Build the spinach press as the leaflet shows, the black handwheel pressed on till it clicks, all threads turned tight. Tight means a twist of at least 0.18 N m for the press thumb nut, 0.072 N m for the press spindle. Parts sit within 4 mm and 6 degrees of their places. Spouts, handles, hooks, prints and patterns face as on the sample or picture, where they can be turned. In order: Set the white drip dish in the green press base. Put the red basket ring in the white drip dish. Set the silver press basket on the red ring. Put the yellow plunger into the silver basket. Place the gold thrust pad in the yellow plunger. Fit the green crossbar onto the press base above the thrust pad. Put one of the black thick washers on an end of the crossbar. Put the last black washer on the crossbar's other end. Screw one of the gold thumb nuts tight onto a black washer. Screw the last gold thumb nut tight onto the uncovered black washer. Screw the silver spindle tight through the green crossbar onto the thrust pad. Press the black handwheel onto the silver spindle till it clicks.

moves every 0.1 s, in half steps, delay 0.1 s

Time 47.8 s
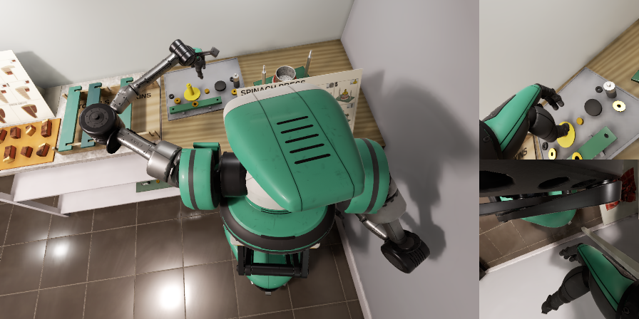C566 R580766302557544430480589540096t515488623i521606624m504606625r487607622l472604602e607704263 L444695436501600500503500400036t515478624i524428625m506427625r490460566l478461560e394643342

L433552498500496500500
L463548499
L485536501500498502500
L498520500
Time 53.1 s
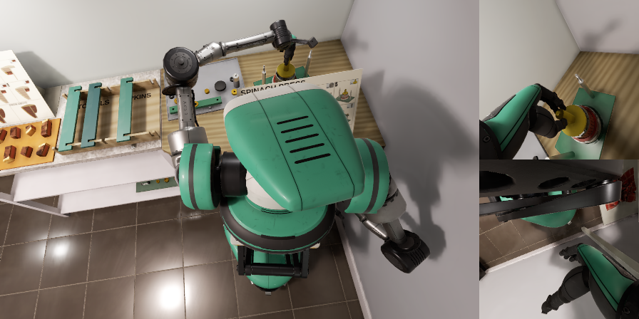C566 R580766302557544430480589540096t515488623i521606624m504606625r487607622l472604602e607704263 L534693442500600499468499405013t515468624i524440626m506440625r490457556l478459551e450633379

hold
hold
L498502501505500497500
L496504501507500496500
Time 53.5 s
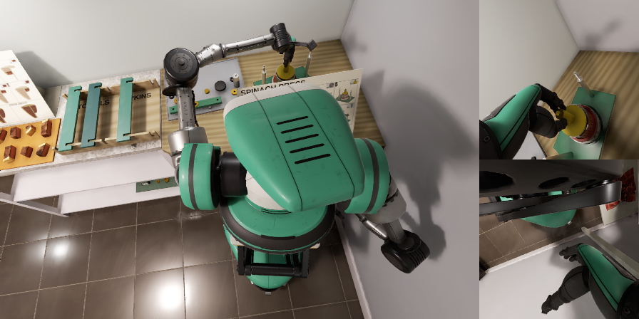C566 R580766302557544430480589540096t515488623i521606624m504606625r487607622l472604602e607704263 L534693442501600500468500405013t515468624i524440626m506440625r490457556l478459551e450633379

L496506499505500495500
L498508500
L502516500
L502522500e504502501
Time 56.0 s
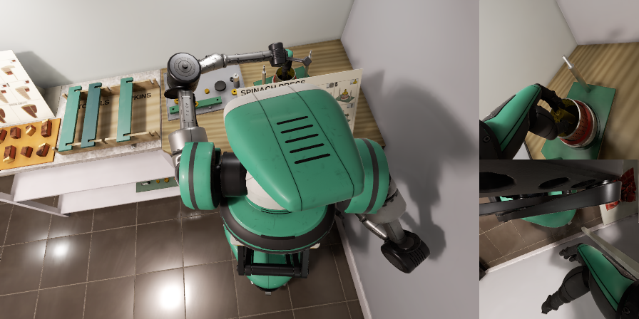C566 R580766302557544430480589540096t515488623i521606624m504606625r487607622l472604602e607704263 L533709442503600503467504406031t516476624i523429626m506431625r490459559l478459552e449639381

hold
L498496500i500501500l500500503
L498484500r500500502l500500502
L500468500r500500502l500500502e501482494
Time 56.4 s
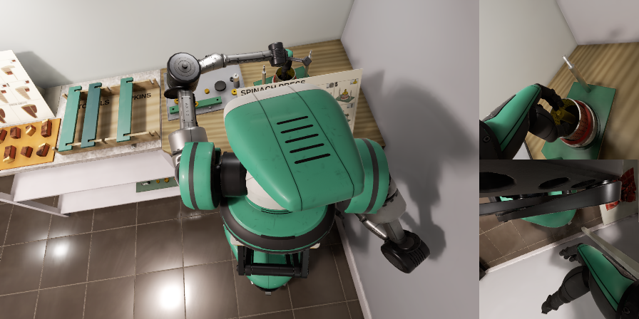C566 R580766302557544430480589540096t515488623i521606624m504606625r487607622l472604602e607704263 L533708442503600503468504405034t515478624i523429625m506429625r490459563l478460557e449639381

L500444498r500500502l501501502e498468489
L499420498i500499500
L486404497r500500501
L469398499
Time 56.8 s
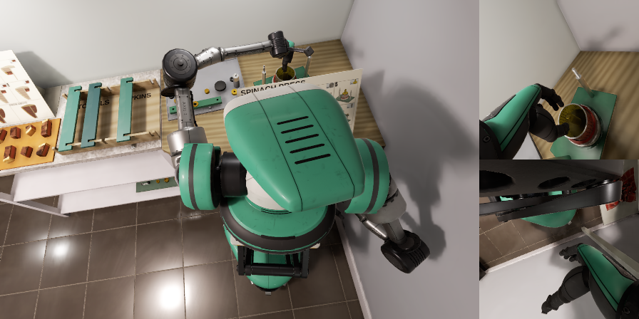C566 R580766302557544430480589540096t515488623i521606624m504606625r487607622l472604602e607704263 L532692442503600503468504405034t515478624i523429625m506429625r490459566l479461559e447632378

L437422497498496501500e446472475
L409456495498494501500e429480471
L392494495498492501500e417494468
L388520496500492502500e415508467
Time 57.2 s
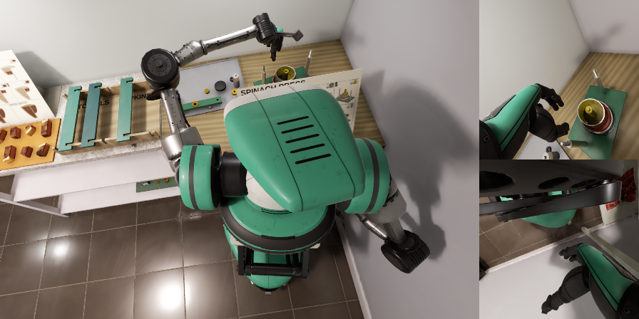C566 R580766302557544430480589540096t515488623i521606624m504606625r487607622l472604602e607704263 L515682441503600502471503404034t515478624i523428625m506429625r490459566l479461559e433628373

L390538496498492501500e419520468
L394546497498492501500e425526468
L396550496498492501500e428530464
L398552496500490502500e431532461
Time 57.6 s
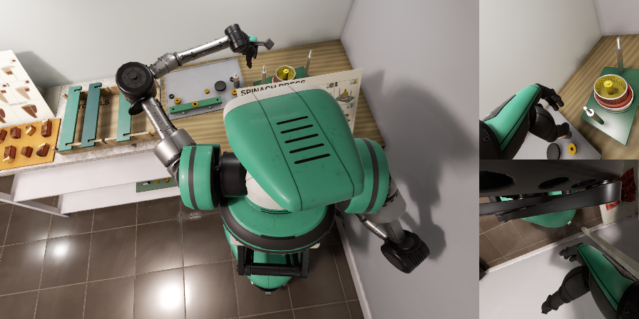C566 R580766302557544430480589540096t515488623i521606624m504606625r487607622l472604602e607704263 L493691440502600502477502403034t515478624i523428625m506429625r490459566l479461559e417633365

L396552496500490502500e437534460
L396554496498492501500e442532457
L398554496498492501500e449532457
L398552496498492501500e453532456
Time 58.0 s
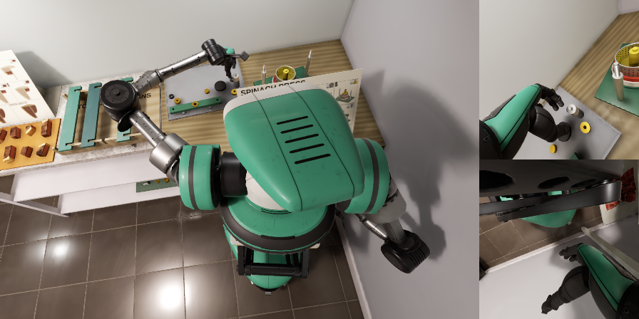C566 R580766302557544430480589540096t515488623i521606624m504606625r487607622l472604602e607704263 L471702439501600501483501401034t515478624i523428625m506429625r490459566l479461559e405640356

L398552498498492501500e455536454
L400552499500492500500e463530456
L415560496500492502500e470530464
L435558497500494502500e480530479
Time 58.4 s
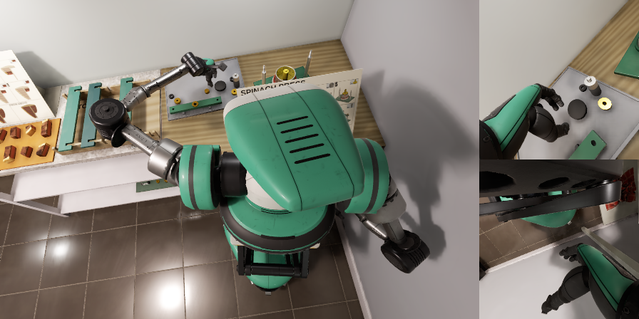C566 R580766302557544430480589540096t515488623i521606624m504606625r487607622l472604602e607704263 L451714438501600500489500401034t515478624i523428625m506429625r490459566l479461559e397647348

Re500500500 L463552499e490532489
L485538501500498500500
L496518501
hold
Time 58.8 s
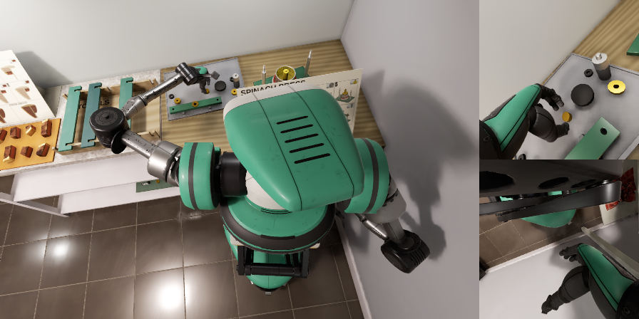C566 R580766302557544430480590540096t515488623i521606624m504606625r487607622l472604602e607704263 L445723438501600500491500400034t515478624i523428625m506429625r490459566l479461559e395651346

hold
hold
L502508500
L502518499500498502500t500497500i500502500m500503500
L500522498t500495500i500504500m500505500
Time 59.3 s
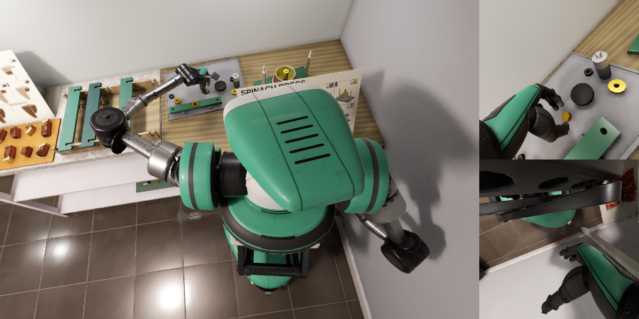C566 R580766302557544430480589540096t515488623i521606624m504606625r487607622l472604602e607704263 L446724438500600500491500400034t515477624i523428625m506429625r490459566l479461559e395652347

L500520500500500500500m500505500
L500512500t500496500i500504500m500505500
L500504500t500496500i500504500m500505500
Li500504500m500505500
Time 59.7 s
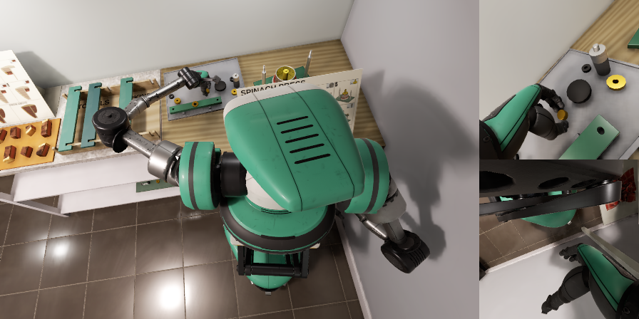C566 R580766302557544430480589540096t515488623i521606624m504606625r487607622l472604602e607704263 L446727437500600499491499400024t515473624i523432625m506434625r490459566l479461559e396652347

Lt500496500i500504500m500505500
Lt500496500i500504500m500505500
Lt499500500i500504500m500500499
Li500505500m500499499
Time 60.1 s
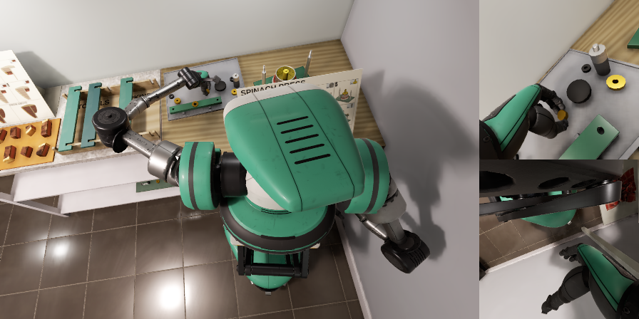C566 R580766302557544430480589540096t515488623i521606624m504606625r487607622l472604602e607704263 L446727437500600500491500400017t516471625i523437625m506439626r490459566l479461559e396652347

Lt500494499i500501500m500503499
Lt501487496i499503498m500507498r500500498l500499498
Lt502485496i499504498m500508498r500500497
L500494500t501487496l501500497
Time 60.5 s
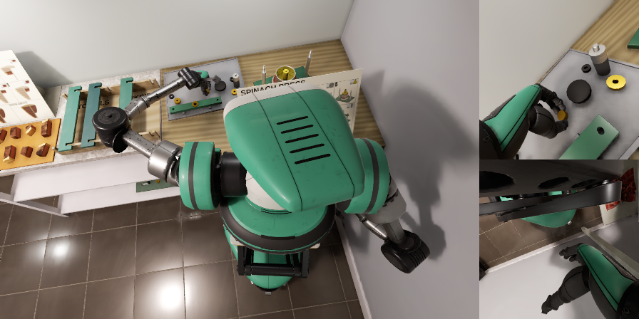C566 R580766302557544430480589540096t515488623i521606624m504606625r487607622l472604602e607704263 L446727437500600500491500400015t515469624i523438625m506440625r490459565l479461558e396652347

L500480500i499506498r500500497l501500498
L506458499r500500497l501500498
L513436499t500487496l500500498
L529422499500504500500m499508496r500500497l500500498
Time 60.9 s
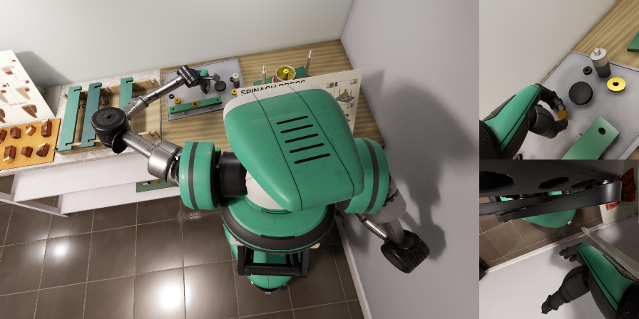C566 R580766302557544430480590540096t515488623i521606624m504606625r487607622l472604602e607704263 L446723437500600500491500400015t516469624i523438625m507440626r490459562l479460556e395652347

Re500500500 L553416502500508500500t501486496l500500498e515468516
L573420503500510500500r500499497l500499498e526462531
L587430504500512502500l500499498e532464538
L596440502500512500500t501485496i499506498r500499498e539468544
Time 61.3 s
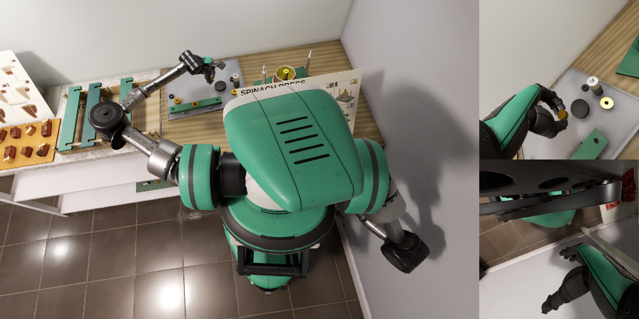C566 R580766302557544430480590540096t515488623i521606624m504606625r487607622l472604602e607704263 L458705438500600500486500401014t516469624i523438625m506441625r490459558l479460553e400644351

L600450503498512500500l500499499e546468548
L602454504498510500500i499507498m500508497r499499499l500499499e550466547
L604458502500510500500t501484495r499499499e557466546
L604458502500512500500e560468543
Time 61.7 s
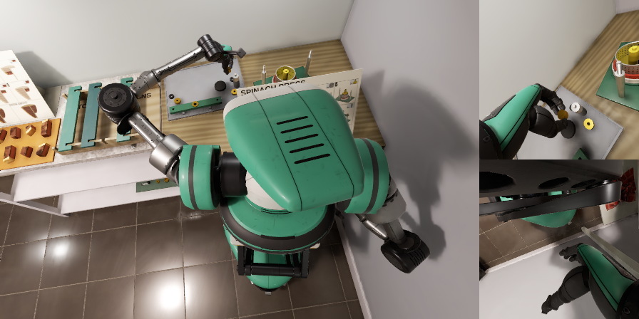C566 R580766302557544430480589540096t515488623i521606624m504606625r487607622l472604602e607704263 L479694439500600499478499402014t516469624i524438625m506440625r490458557l478459551e410637362

L604458504500512500500r500499499e564472542
L606462505500512498500i499508498m499509496e570476541
L606466503500510498500t501483495e575478539
L608476503500510500500e576484535
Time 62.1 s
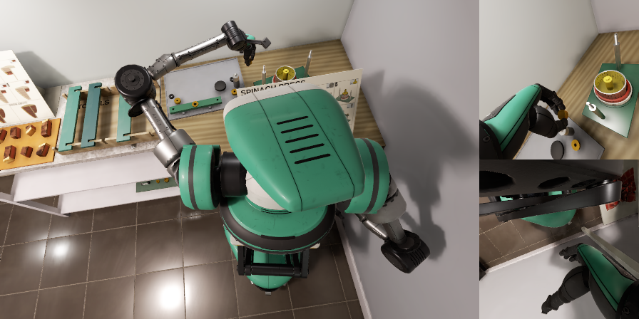C566 R580766302557544430480590540096t515488623i521606624m504606625r487607622l472604602e607704263 L501686440500600499470499405014t516468624i524438625m506440625r490457556l478458551e425632370

L610484504502512500500e582490534
L606504505502512499500e579500531
L598532505500510498500e579514531
L577556504500508498500e564522526
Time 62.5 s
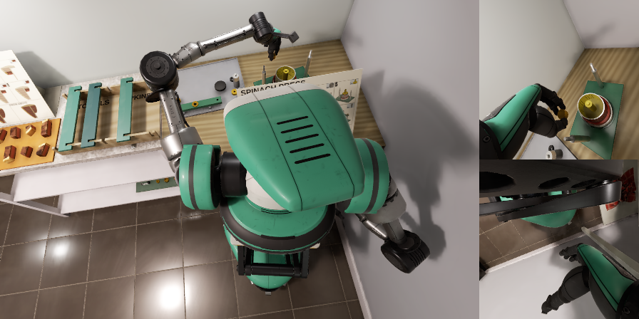C566 R580766302557544430480589540096t515488623i521606624m504606625r487607622l472604602e607704263 L521684441499600500463500407013t516468624i524438626m505441625r490457556l478458551e438631376

L549572503
L522568503
L506548499
L500528498i498509497
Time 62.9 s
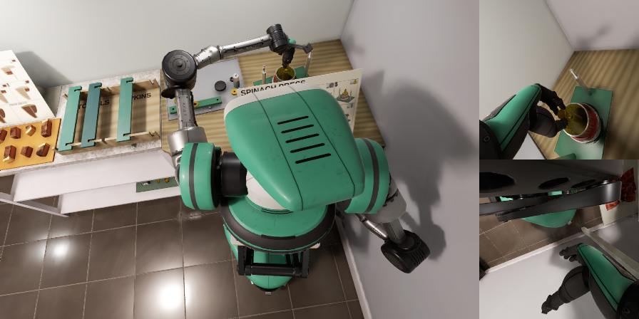C566 R580766302557544430480589540096t515488623i521606624m504606625r487607622l472604602e607704263 L533698442500600500460500409013t516468624i524438626m505441625r490457556l478458551e448637380

hold
L500502500
hold
hold
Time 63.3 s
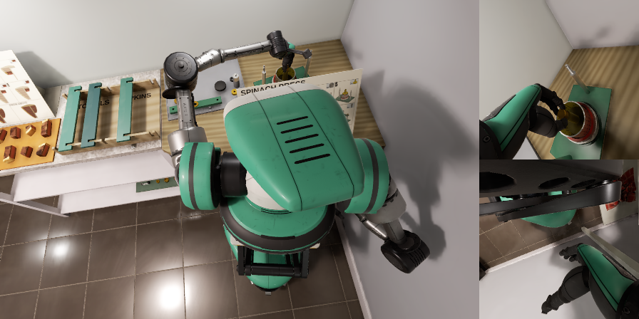C566 R580766302557544430480589540096t515488623i521606624m504606625r487607622l472604602e607704263 L533701442500600500459500409013t516468624i524438625m505441625r490457556l478458551e448638381

L500502502
L499504504
L499508504
L500510502
L500512500
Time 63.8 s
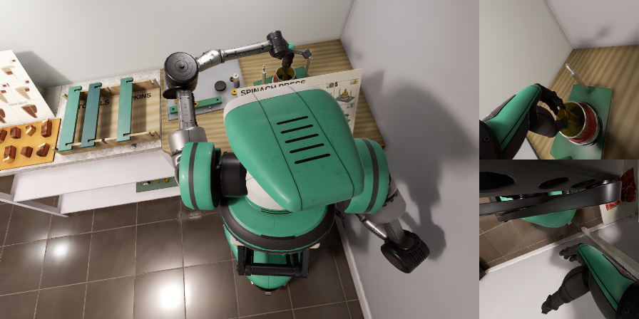C566 R580766302557544430480589540096t515488623i521606624m504606625r487607622l472604602e607704263 L533702442500600500459500409013t516468624i524438625m505441625r490457556l478458551e448639381

L500512498
L500510498
hold
hold
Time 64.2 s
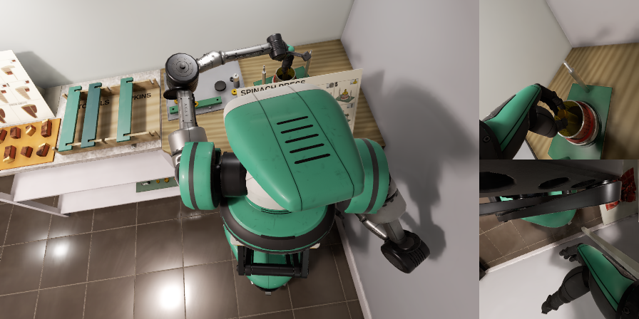C566 R580766302557544430480589540096t515488623i521606624m504606625r487607622l472604602e607704263 L533704442500600500459500409013t516468624i524438625m505441625r490457556l478458551e449639381

hold
L500498500t500492497i499505498m500504498
L500496500t500499500i500501500m500501500
Lt500501500i500499500m500499500
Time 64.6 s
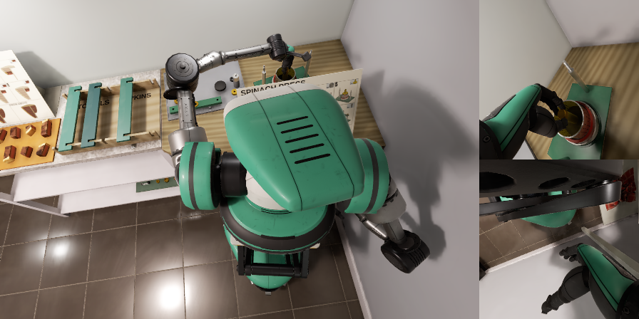C566 R580766302557544430480589540096t515488623i521606624m504606625r487607622l472604602e607704263 L533704442500600500459500409014t516469624i524438625m505441625r490457556l478458551e449639381

Lt500501500i500498500m500498500
Lt500501500i500497500m500497500
Lt500502500i500497500m500497500
Lt500506500i500493500m500492500r500500503l500501501
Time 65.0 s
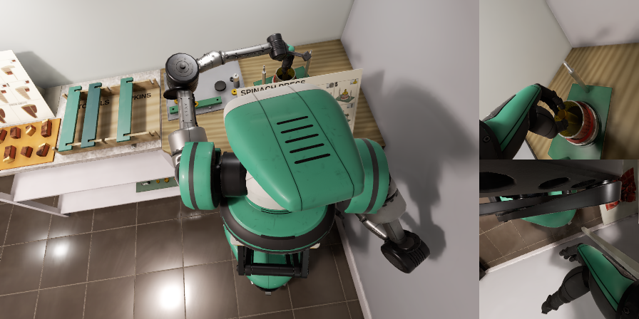C566 R580766302557544430480589540096t515488623i521606624m504606625r487607622l472604602e607704263 L533704442500600500459500409019t516471625i524435625m505438625r490457556l478458551e449639381

Li500495500m501492500r500501504l501502505
Lr500503505l500501504
Lr500502506l500501503
L500496500r500500504l500500502
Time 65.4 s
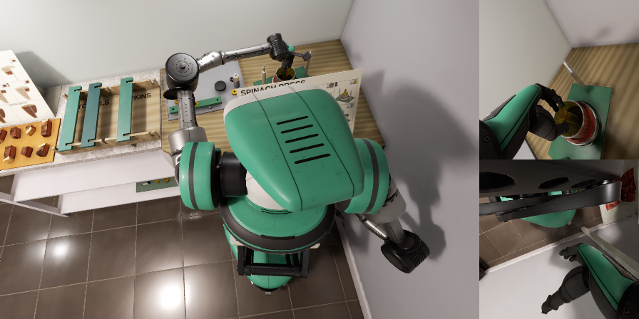C566 R580766302557544430480589540096t515488623i521606624m504606625r487607622l472604602e607704263 L533704442500600500459500409031t515476625i524430625m506430625r490459561l478460555e449639381

L498484500500500502500r500499503
L496468499t500502500i499498500m500498500r500500502l500500502
L491444496t500506500i499494500m500494500e490472489
L479424493500498500500m500494500l500500502e479460483
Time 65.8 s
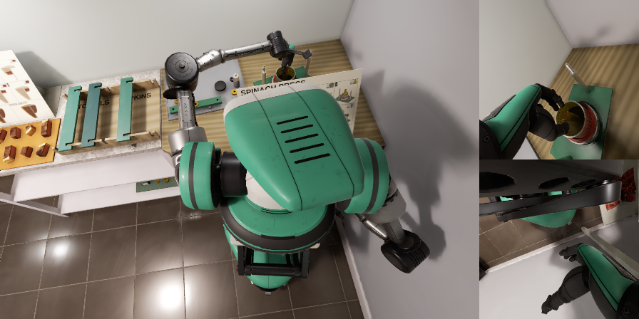C566 R580766302557544430480590540096t515488623i521606624m504606625r487607622l472604602e607704263 L533699442499600500460499409033t515477625i524429626m506429625r490459565l478460557e448636380

L452416486500494500500i500496500r500500501
L423430479500486500500l501500501
L401456476500482500500l501500501
L389484473500482500500e409488458
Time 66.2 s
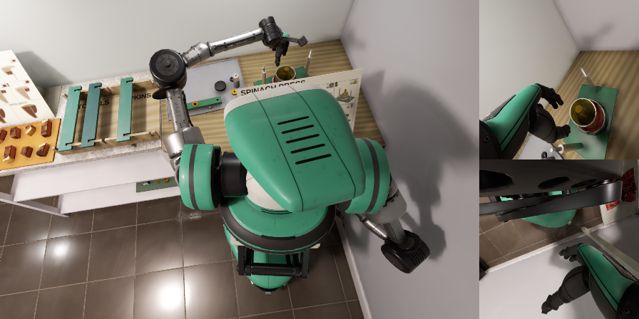C566 R580766302557544430480589540096t515488623i521606624m504606625r487607622l472604602e607704263 L521684439500600500466500406043t515482625i523424626m506424625r490459566l478460559e435630374

L385506473498482500500l500501501e408498453
L387520473498480501500
L389532473500480502500
L389540474500480502500
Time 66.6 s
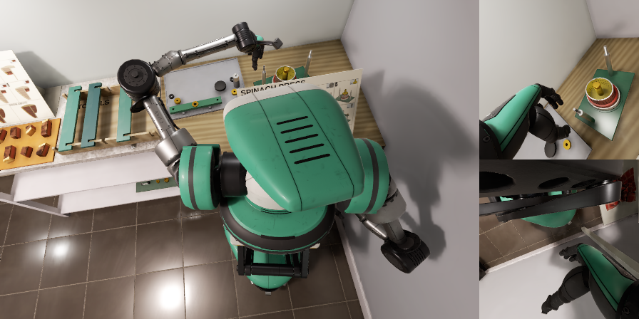C566 R580766302557544430480589540096t515488623i521606624m504606625r487607622l472604602e607704263 L498686433500600500479500402044t515482625i523424626m506424625r490459566l478461560e417631364

L389544474498480501500e427528445
L393544474498480500500e432528441
L395544473500482500500
L393544472500482502500
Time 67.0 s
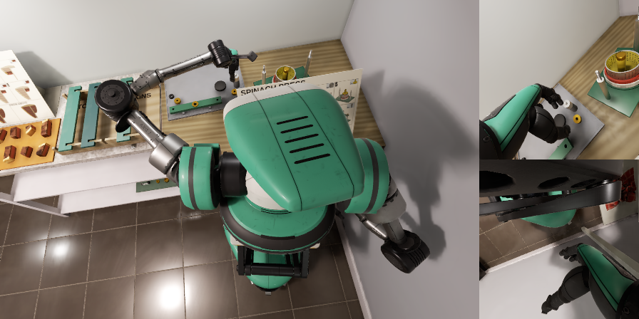C566 R580766302557544430480590540096t515488623i521606624m504606625r487607622l472604602e607704263 L475695427501600500493500400044t515482625i523424626m506424625r490459566l478461560e401639352

L393544474500480502500
L393544474498480501500
L393544472498480501500
L397546473500482500500
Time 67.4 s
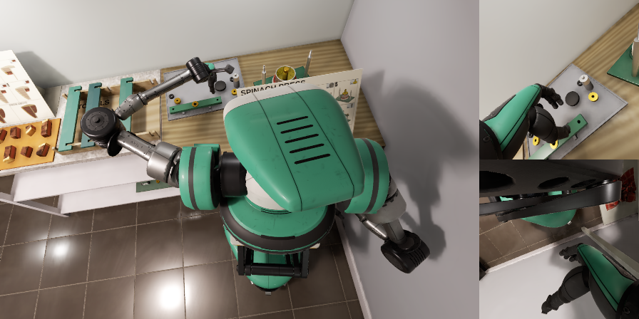C566 R580766302557544430480589540096t515488623i521606624m504606625r487607622l472604602e607704263 L453704422500600499507499400044t515482625i523424626m506424625r490459566l478461560e391650337

L412552479500484500500
L432554484500486500500
L459548490500490502500
L484538496
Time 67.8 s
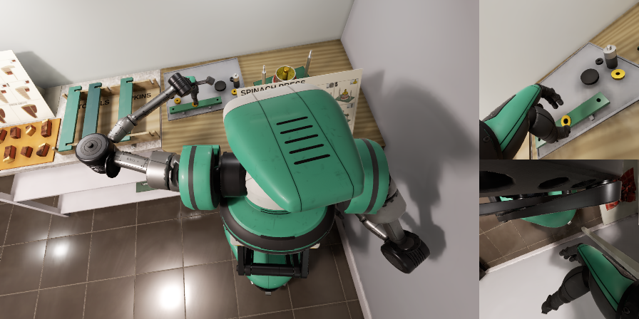C566 R580766302557544430480589540096t515488623i521606624m504606625r487607622l472604602e607704263 L437714417501600499517499401044t515482625i523424626m506424625r490459566l478461560e387656327

L498520500
hold
hold
L500504500
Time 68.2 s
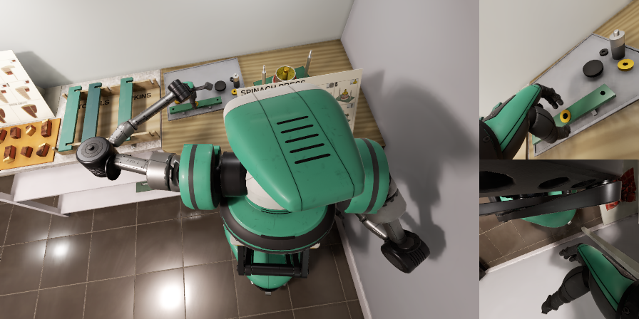C566 R580766302557544430480589540096t515488623i521606624m504606625r487607622l472604602e607704263 L435719417500600499519499402044t515482625i523424626m506424625r490459566l478461560e387658326

L500512500
L500522500
L500526500t500497500i500503500m500503500
L500524500t500494500i500505500m500505500
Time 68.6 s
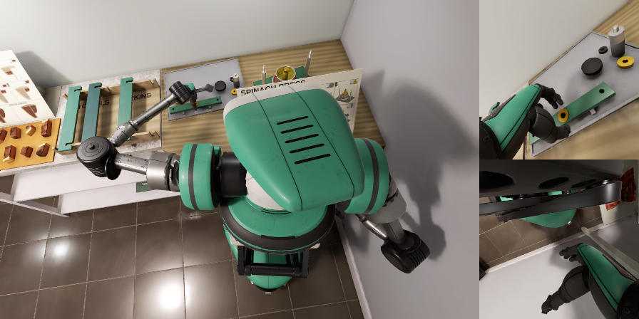C566 R580766302557544430480589540096t515488623i521606624m504606625r487607622l472604602e607704263 L435723417500600499519499402043t515482625i523424626m506424625r490459566l478461560e387658327

L500518502i500505500m500505500
Lt500495500i500505500m500505500
L500502500t500495500i500505500m500505500
Lt500495500i500505500m500505500
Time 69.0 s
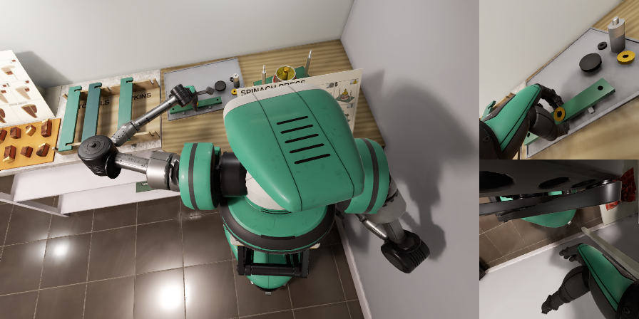C566 R580766302557544430480589540096t515488623i521606624m504606625r487607622l472604602e607704263 L435725417500600499519499402030t515476625i523431626m506430625r490459566l478461560e388658327

Lt500499500i500501500m500501500
Lt501487496i499506498m500506497r500500499l501499499
Lt502473491i499512496m500512495r500500497l501500497
Lt503464485i498518494m499516493
Lt503466486r500500497l501500497
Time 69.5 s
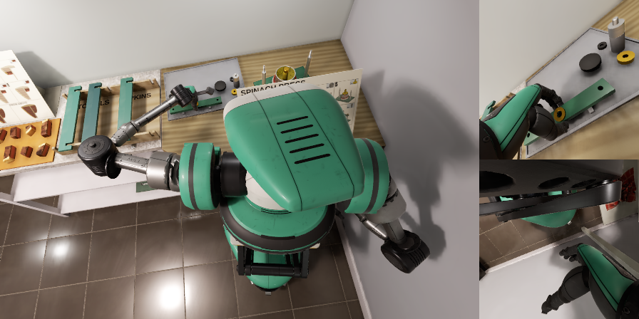C566 R580766302557544430480589540096t515488623i521606624m504606625r487607622l472604602e607704263 L435725417500600499519499402026t515473624i524432625m507432625r490460564l479461558e387658327

L500496500m499517493r500500497l501500497
L500486500i498518494
L502470500r500500497l500500498
L506444499r500500497l500500498
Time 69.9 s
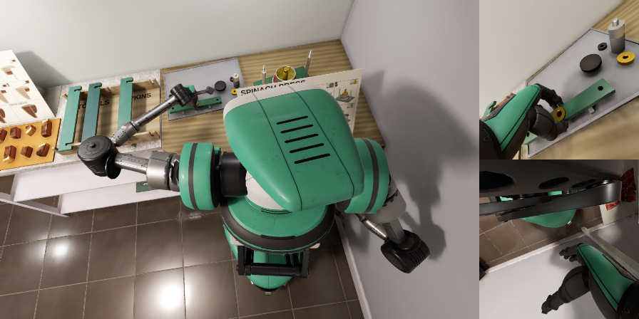C566 R580766302557544430480590540096t515488623i521606624m504606625r487607622l472604602e607704263 L435723417500600499519499402026t515473624i524432625m506432625r490460561l479461555e387658327

L512424501
L524406504r500499497l500499498
L541402508
L558406514500498500500
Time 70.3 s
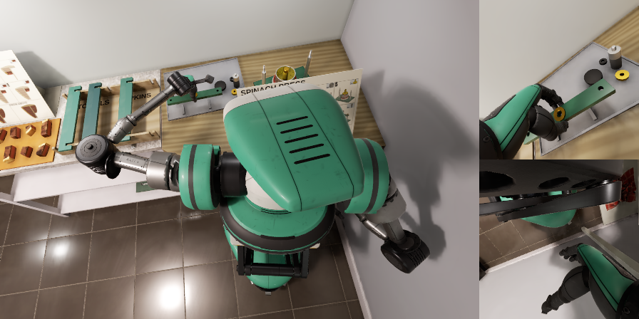C566 R580766302557544430480590540096t515488623i521606624m504606625r487607622l472604602e607704263 L438708418500600500519500402026t515473624i524432625m506432625r490459558l479460552e388656327

L572416517500496500500
L584428520500496500500t504467486r499499499l500499499e536440572
L593440522500496500500
L597450523500496500500
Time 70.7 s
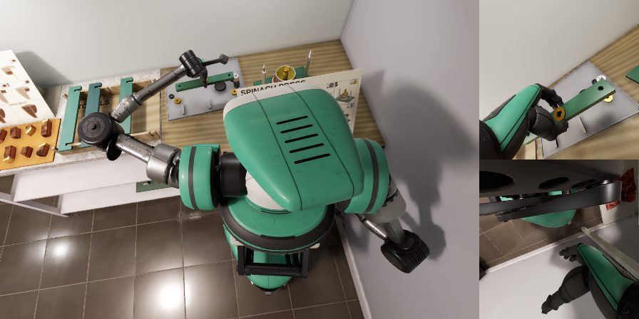C566 R580766302557544430480590540096t515488623i521606624m504606625r487607622l472604602e607704263 L456690422500600500522500402026t515473624i524432625m506432625r490458556l478459551e395643344

L601460524500496500500r500498499l500499500
L605468525500496498500e575454575
L607474526500496498500e580454569
L607478526
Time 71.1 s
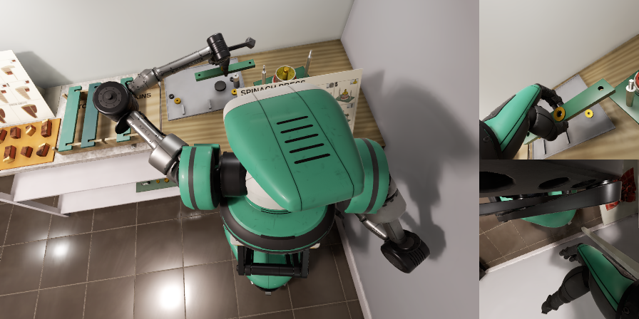C566 R580766302557544430480590540096t515488623i521606624m504606625r487607622l472604602e607704263 L478683428500600499525499403026t515473624i524432625m506432625r490457556l478458551e410633360

L607482526502496500500
L607488526500496500500
L607488526500496500500e598482546
L609490526500496498500e602486539
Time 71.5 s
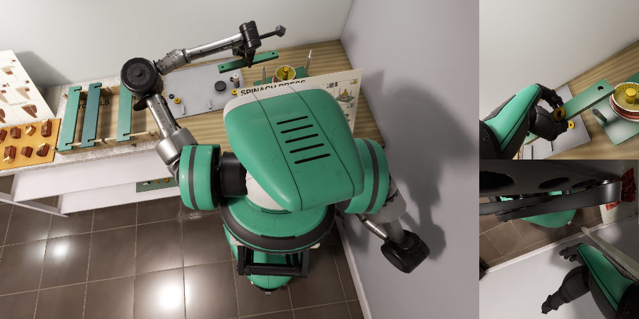C566 R580766302557544430480590540096t515488623i521606624m504606625r487607622l472604602e607704263 L501680434500600499528499404026t515473624i524432625m506432625r490457556l478458551e431629372

L609488526502496499500e605494533
L607490526502496500500e611498526
L603492525500496500500e613502519
L591506522
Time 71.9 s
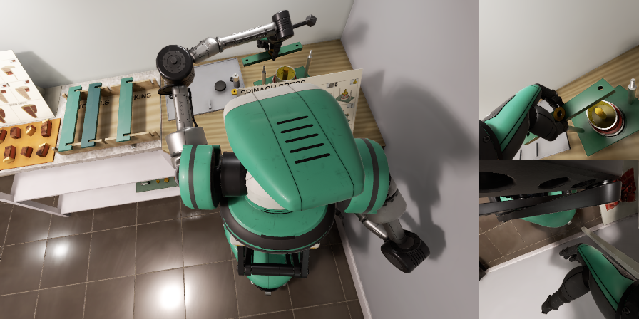C566 R580766302557544430480590540096t515488623i521606624m504606625r487607622l472604602e607704263 L523679439499600499531499405026t515473624i524432625m506432625r490457556l478458551e454628378

L574520518502498499500
L542528512502498499500
L515526506
L500516502
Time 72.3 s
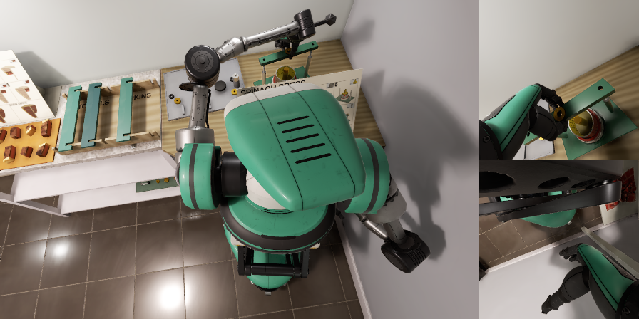C566 R580766302557544430480589540096t515488623i521606624m504606625r487607622l472604602e607704263 L534684442500600499532499405026t515473624i524432625m506432625r490457556l478458551e466632379

hold
hold
hold
L500500498
L499504498501498502500
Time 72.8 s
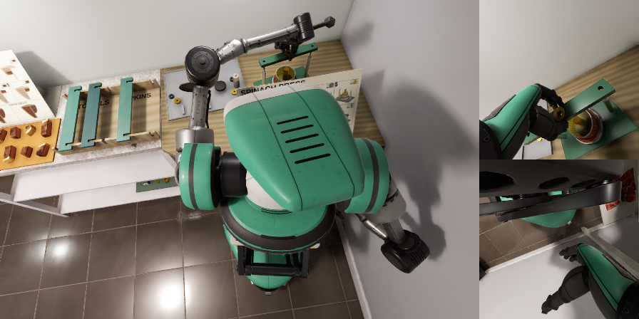C566 R580766302557544430480589540096t515488623i521606624m504606625r487607622l472604602e607704263 L534685442500600500532500405026t515473624i524432625m506432625r490457556l478458551e465633379

L499506498
L500508498500498500500
L500512500t505467487
L500518500
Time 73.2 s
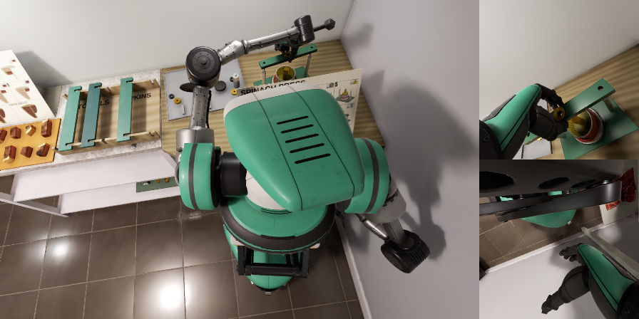C566 R580766302557544430480589540096t515488623i521606624m504606625r487607622l472604602e607704263 L534687442500600500533500406026t516473624i524432625m506432625r490457556l478458551e466633380

L498526500
L500532500e501508502
L500528500
L500520500
